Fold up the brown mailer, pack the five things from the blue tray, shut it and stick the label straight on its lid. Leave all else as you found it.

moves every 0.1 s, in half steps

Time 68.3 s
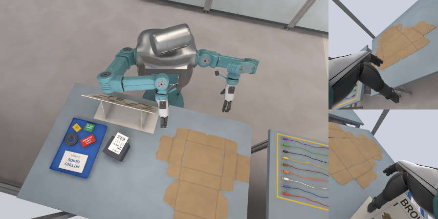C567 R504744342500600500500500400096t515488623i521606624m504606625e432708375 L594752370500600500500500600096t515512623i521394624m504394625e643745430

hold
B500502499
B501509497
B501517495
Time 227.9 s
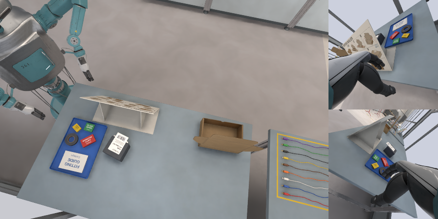C567 R317762352500600500592500462070t515504624i521589625m504590625e240757339 L381762422500600500454500589070t515496624i521411625m504410626e386676504

B518437566
B517439563
B517442560
B516445557
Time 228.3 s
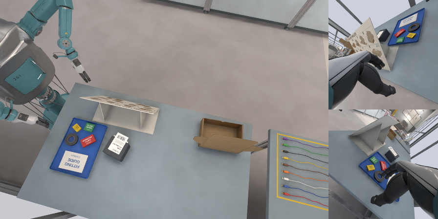C567 R326762335500600500599500483070t515504624i521589625m504590625e253757310 L374762418500600500435500576070t515496624i521411625m504410626e363676500

B514448554
B513452550
B512456546
B511460542
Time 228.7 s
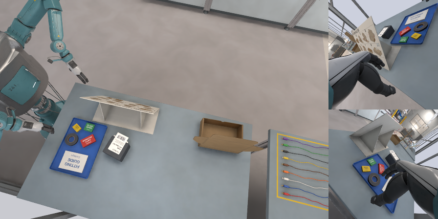C567 R334762327500600500600500496070t515504624i521589625m504590625e267757289 L370762415500600500426500567070t515496624i521411625m504410626e346675493

B509464538
B508468533
B507473528
B505478523
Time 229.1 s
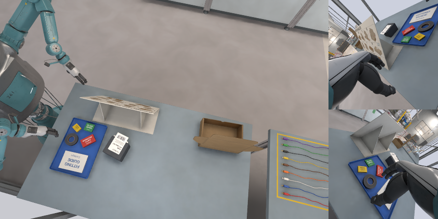C567 R342762320500600500600500508070t515504624i521589625m504590625e278757276 L367762412500600500419500558070t515496624i521411625m504410626e335675488

B504483518
B503487512
B502493507
hold
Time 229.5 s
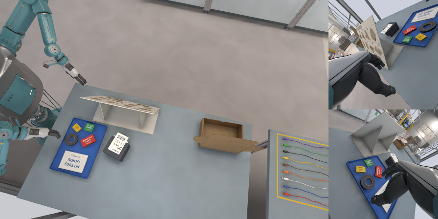C567 R344762318500600500599500511070t515504624i521589625m504590625e282757271 L367762411500600500417500555070t515496624i521411625m504410626e331675485

hold
hold
hold
hold
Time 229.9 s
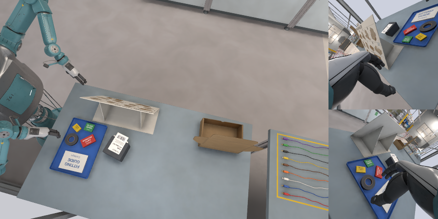C567 R344762319500600500599500511070t515504624i521589625m504590625e283757271 L367762411500600500417500555070t515496624i521411625m504410626e331675485

hold
hold
Le503520513
Le508546530
Le511562537
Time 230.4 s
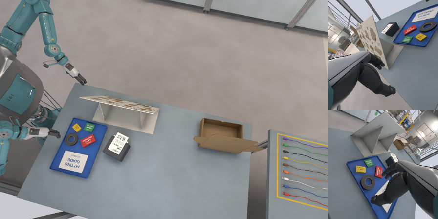C567 R344762319500600500599500511070t515504624i521589625m504590625e283758271 L367762411500600500417500555070t515496624i521411625m504410626e332680488

Le511566535
Le511566527
Le507560524
Le506560520
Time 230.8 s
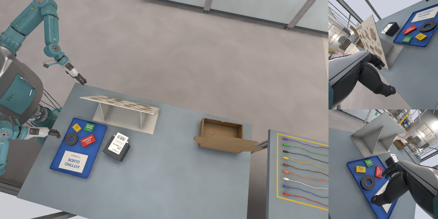C567 R344762319500600500599500511070t515504624i521589625m504590625e282757271 L367762411500600500417500555070t515496624i521411625m504410626e334693494

L500500502e505560515
Le503554513
Le505548507
Re502500500 L500502500e503536505
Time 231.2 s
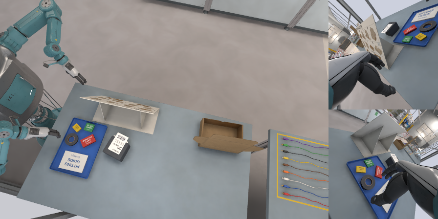C567 R344762319500600500599500511070t515504624i521589625m504590625e283758271 L366762411500600500417500555070t515496624i521411625m504410626e335704497

L502500500e502526500
hold
hold
hold
hold
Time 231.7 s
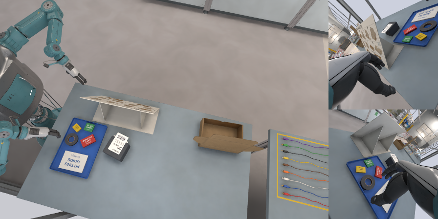C567 R344762319500600500599500511070t515504624i521589625m504590625e283758271 L367762411500600500417500555070t515496624i521411625m504410626e335707498

L503500507502498498500
L507498516502496498500
L511496527505494497500
L515494538507490497500e482490517
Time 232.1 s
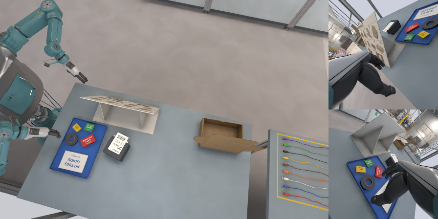C567 R344762319500600500599500511070t515504624i521589625m504590625e283758271 L368762414501600502415500553070t515496624i521411625m504410626e333707499

Re494496499 L519494547507488495500e476486520
L519492555507486495500e469488524
L520492563509484496500e466494528
L520490571509482496500e462498527
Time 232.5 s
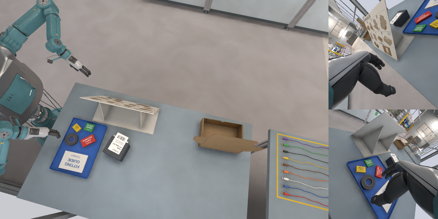C567 R344762319500600500599500511070t515504624i521589625m504590625e282757271 L372760426504600507411500545070t515496624i521411625m504410626e327705504

L517490577509480496500e457502530
L512490580507480497500e453508529
L506494581504478499500e449516530
L502498578502478498500e447520528
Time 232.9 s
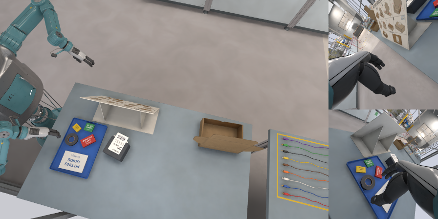C567 R344762319500600500599500511070t515504624i521589625m504590625e282757271 L375758443505599512405501531070t515496624i521411625m504410626e317707511

L496504571502478500500
L492508562499480504500
L490516551495484505500
L487522536491488506500e463554513
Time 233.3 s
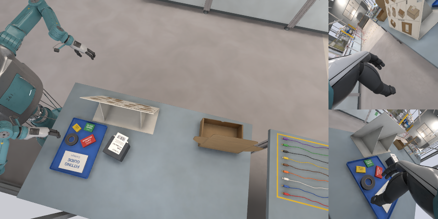C567 R344762319500600500599500511070t515504624i521589625m504590625e282757271 L374760456501599511401499517070t515496624i521411625m504410626e307715516

Re508506502 L484526519488492508500e474574505
L486528499488496510500e486584497
L486530477484502509500e499590485
L487534454482508511500e511594478
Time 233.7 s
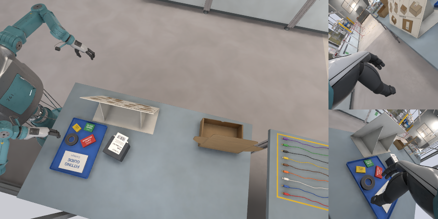C567 R344762319500600500599500511070t515504624i521589625m504590625e282757271 L371764459496600504401496513070t515496624i521411625m504410626e303730516

L492528441484512509500e522584470
L494518429485518505500e532572464
L494510419485522503500e539566457
L494502411487526503500e549556451
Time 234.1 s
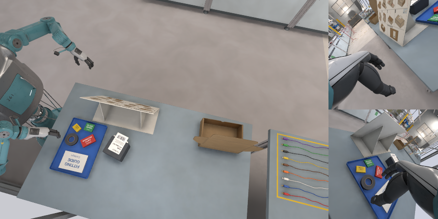C567 R344762319500600500599500511070t515504624i521589625m504590625e283758271 L369770445490599493403492524070t515496624i521411625m504410626e309746508

L493494405489530502500e556546446
L491488404492532498500
L489484406497532495500
L486478409499534494500
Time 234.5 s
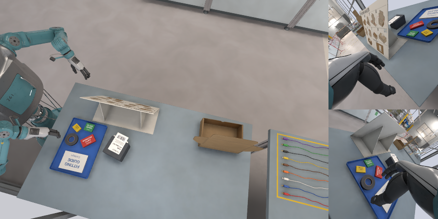C567 R344762319500600500599500511070t515504624i521589625m504590625e283758271 L366768422488599490412494547070t515496624i521411625m504410626e322754496

L483474415499534494500e557506442
L481474423500532492500e552498447
L481476431502528490500e549492451
L480478439504526491500e545490452
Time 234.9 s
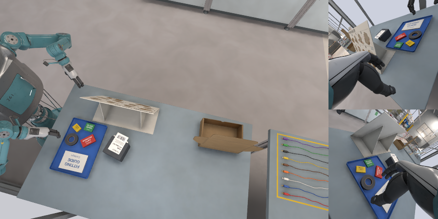C567 R344762319500600500599500511070t515504624i521589625m504590625e283758271 L363763406492599493425499567070t515496624i521411625m504410626e334754484

L482478449506524491500e537486457
L482480458506522493500e532486464
L484484466504518493500e524486470
L489490473503512495500e519490477
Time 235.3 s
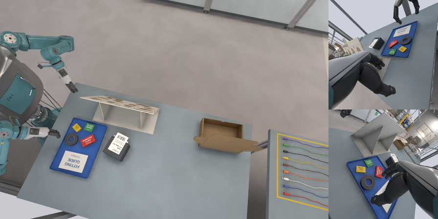C567 R344762319500600500599500511070t515504624i521589625m504590625e283757271 L359758396498600498437500578070t515496624i521411625m504410626e341751476

L491492482503508495500
L496494491503506496500
L499496496
L500500498
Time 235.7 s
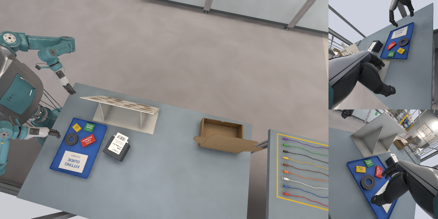C567 R344762319500600500599500511070t515504624i521589625m504590625e283757271 L358757394500600500441500580070t515496624i521411625m504410626e343750473

hold
hold
R508496469 L500504461500508500500t500502500i500499500m500499500
R519494435500498500500 L498508418500516500500t500507500i500493500m500493500
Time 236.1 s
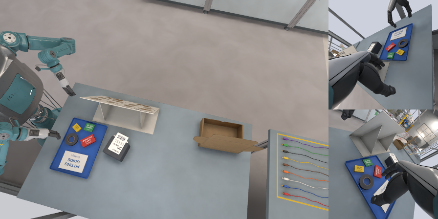C567 R344762317500600500599500511070t515504624i521589625m504590625e281757270 L358758391500600500442500582070t515496624i521410625m504410626e344750470

R525494409 L499510385500520500500t500512500i500491501m500488500
R526494403500498500500 L499510375500522500500
R526492411 L499510373498524500500i500495500
R521492425 L498510371498524500500
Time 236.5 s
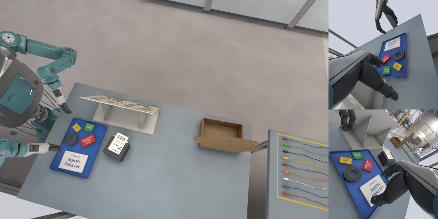C567 R351760296500600500599500512070t515504624i521589625m504590625e274752264 L358760362499600501458499591094t515508624i521399626m504399626e349750448

R514494454 L498512369498524500500
L498512369498524500500
L500514371498524498500
L499520377498522498500e488466408
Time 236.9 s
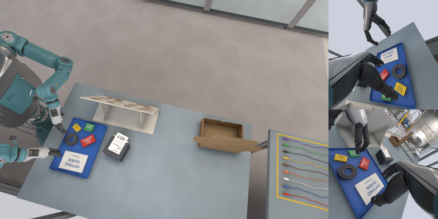C567 R352760292500600500599500512070t515504624i521589625m504590625e273751263 L358763335500600501475499597094t515508624i521399626m504398626e349746425

L498548402498518500500e492468439
L499576433498512500500e498478471
R500500502500498500500 L503592466496506499500e502492498
L502588488e506498511
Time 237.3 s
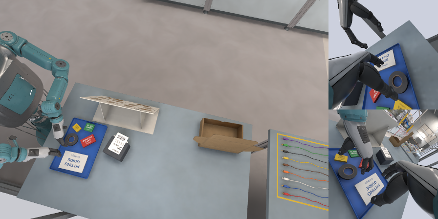C567 R352760292500600500599500513070t515504624i521589625m504590625e273751263 L358779322500600501482499598094t515508624i521399626m504398626e348741416

L502558500e505500513
hold
hold
hold
hold
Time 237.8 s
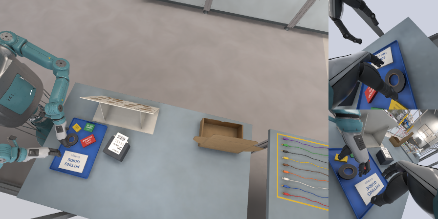C567 R352760292500600500599500513070t515504624i521589625m504590625e273751263 L358784323500600500482500598094t515508624i521399626m504398626e349741418

L500528500e502498500
L498556498e500496498
L498560498e499498496
L498548498t500498500i500502500m500502500e497506495
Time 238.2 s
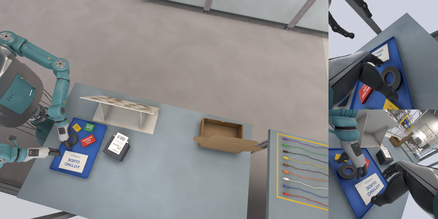C567 R352759292500600500599500513070t515504624i521589625m504590625e273751263 L358792322500600500482500598094t515508624i521399626m504398626e349740418

L500530500t500492500i500508500m500508500
Lt500489500i500511500m500511500
Lt500489500i500510500m500512500
Lt500489500i500510500m500512500
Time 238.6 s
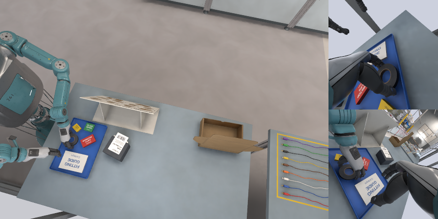C567 R352760292500600500599500513070t515504624i521589625m504590625e273751263 L358796322500600499482501598075t515498625i521409626m504408625e348741418

Lt500498500i500499500m500499500
Lt500491501i499502500m500500499
Lt500485501i499506501m500502500
Lt501485500i500509500m500504500
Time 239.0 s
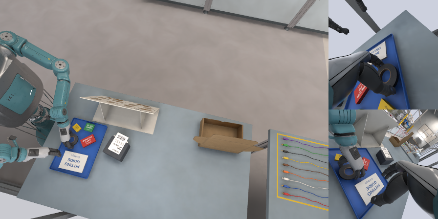C567 R352760292500600500599500513070t515504624i521589625m504590625e273751263 L358796322500600500482500598073t515496625i521409626m504408625e348741418

Lt501485500i500510500m500506500
Li500510500
Li500511500m500507500
Lm500506500
Lt500485499
hold
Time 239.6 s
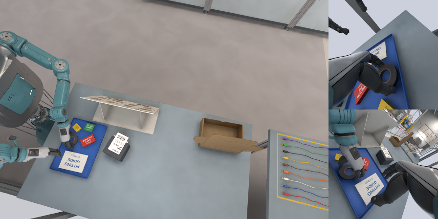C567 R352760292500600500599500513070t515504624i521589625m504590625e273751263 L358796322500600500482500598069t515495625i521411626m504409625e348741418

hold
R505502503t500498500i500503500m500502500 L500496500
R530506524500490500500t500492500i500508500m500508500 L500468500
R559508551500480500500t500488500i500510501m500513500 L500434500
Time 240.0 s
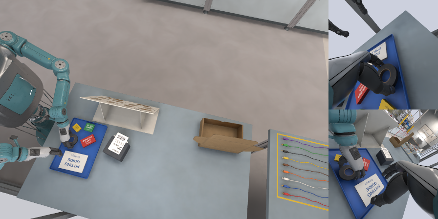C567 R354760294500600500599500516076t515501624i521593626m504593625e276751264 L358794322500600500482500598069t515494625i521411626m504409625e349740418

R584512570500474500500t500489500i500511500m500511500 L502410500
R594514580500470500500t500494499 L501400504
R597516583500468500500 L501396523502494500500
R594520580500470498500 L505402548502484500500e524444542
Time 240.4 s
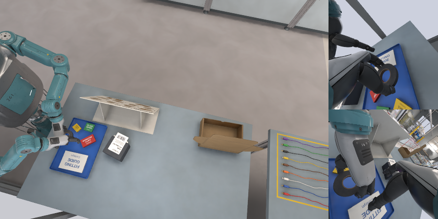C567 R373763310499600500593501536096t515491624i521602626m504603626e295752276 L358773324500600500481500598069t515494625i521411626m504409625e352730420

R578546567500476498500 L508434581500472500500e528462575
R555574548500482498500 L510470610500462500500e524484601
R528592524500490498500 L511492625500458500500e516498611
R509588508 L513496627500456500500e506500611
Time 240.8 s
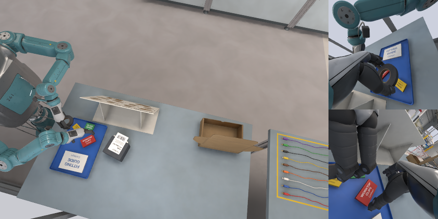C567 R385776321499600500587501549096t515490623i521602626m504603626e303755285 L360764345501600499457501590069t515494625i521411626m504409625e357725439

R498558500 L511498627502456502500e498500608
R498522500 L511498627502456502500e491498604
R500504498 L512498629502456500500e483496605
L512498629502456500500t502486500i499510500e473496601
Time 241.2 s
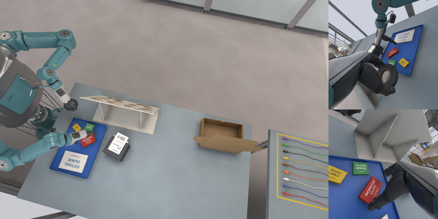C567 R385784321500600500587500549096t515490623i521602626m504603626e301758286 L362763372501600499431501572069t515494625i521411626m504409625e355725462

L511498627502456502500e467494603
L511498625502458502500
L511498615502462500500
L509500596502468500500
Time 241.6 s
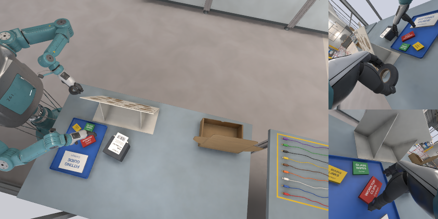C567 R385784321500600500587500549096t515490623i521602626m504603626e301758286 L364762398500600499412501548069t516494625i521411626m504410625e347724483

L505500556502480500500
L502502521
hold
Lt499486499
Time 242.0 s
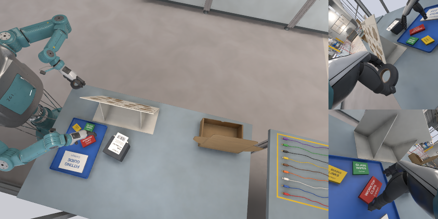C567 R385784320500600500587500549096t515490623i521602626m504603626e301758286 L365762405500600500408500540069t516494625i521411626m504410625e343724488

R500504502
R500528502
R502552502
R502558500
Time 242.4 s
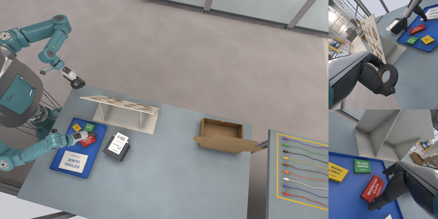C567 R385789321500600500587500549096t515490623i521602626m504603626e300760287 L365762405500600500408500540069t515494624i521411626m504410625e343724488

R500550502t500506501i499500500m500498500
R500530502t500512501i500494500m500492500
R500512500t500514501i500491500m500489500
Rt501500500i500491499m500488500
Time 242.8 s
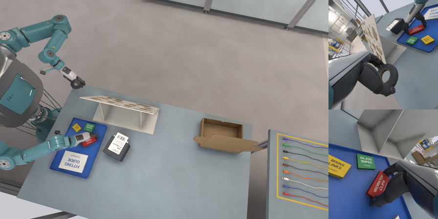C567 R385796321500600500587500549082t515500624i521597626m504598625e298762288 L365762405500600500408500540069t515494624i521411626m504410625e343724488

Rt500496500i500504500m500488500
Rt500508501i500500501m500500501
Rt500519501i500495501m500502500
Rt500525500i500488501m500501500
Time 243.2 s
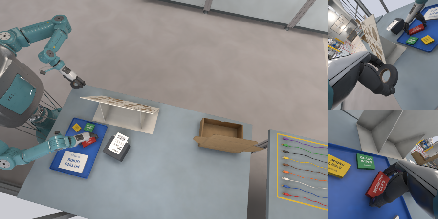C567 R385796321501600500587499549082t515498625i521597626m504594626e298763288 L365762405500600500408500540069t515494624i521411626m504410625e343724488

Rt500518500m500496500
Rm500493500
Rt500515500
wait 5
R500496500
R500470500
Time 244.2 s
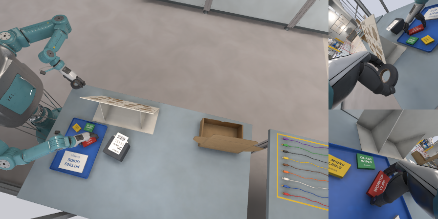C567 R385796321500600500587500549080t515501624i521596626m504597625e298762288 L365762405500600500408500540069t515494624i521411626m504410625e343724488

R500436500
R500412500
R498402502
R484394507500506500500
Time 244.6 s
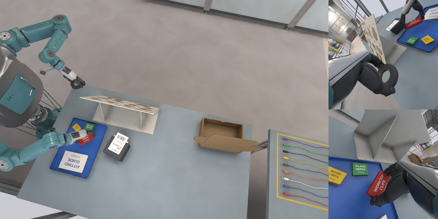C567 R385780321500600500587500549080t515501624i521596626m504596625e302757286 L365762405500600500408500540069t515494624i521411626m504410625e343724488

R463398513500516500500
R430428522500530500500
R401464533500542502500
R388486538502550502500
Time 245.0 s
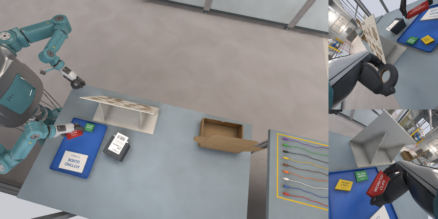C567 R371764325501600499595500530080t515501624i521596626m504596625e300755282 L365762405500600500408500540069t515494624i521411626m504410625e343724488

R388492540502550500500e478518496
R397494536500546500500e493492486
R412494529500538502500e506472483
R450496516502524502500e508476489
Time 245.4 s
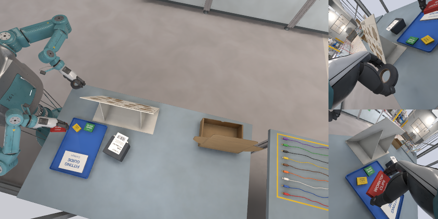C567 R350762333501600500600499497080t515501624i521596626m504596625e297755280 L365762405500600500408500540069t515494624i521411626m504410625e343724488

R482500507
hold
hold
hold
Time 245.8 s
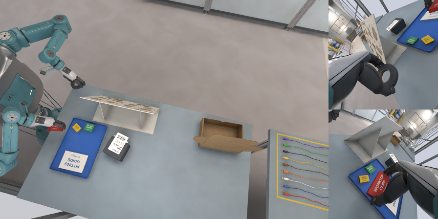C567 R348762333500600500600500493080t515501624i521596626m504596625e298754279 L365762405500600500408500540069t515494624i521411626m504410625e343724488

Rt501516500i499490501
B500501499
B499505496
B498510493
B498515489
